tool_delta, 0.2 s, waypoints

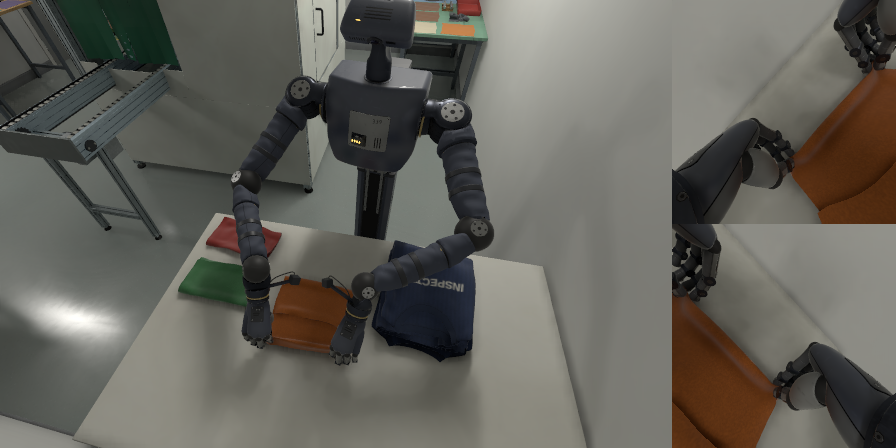R -200 909 361, -1 100 -3, 2 -3 -100, 0, tips 15 38 125, 22 51 126, 3 50 126, -12 47 122, -28 49 109. L 7 909 325, -1 100 -3, 45 3 89, 0, tips 19 -43 122, 25 -59 126, 4 -56 125, -12 -51 121, -27 -53 109. Base. Camera 1767, -1 75 66, 100 1 0

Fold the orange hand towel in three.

R500500500t504537481i496479490m502490495r500500500l500500500 L500501499t500475486i495520491m501509496r500500500l500500500 B500500500
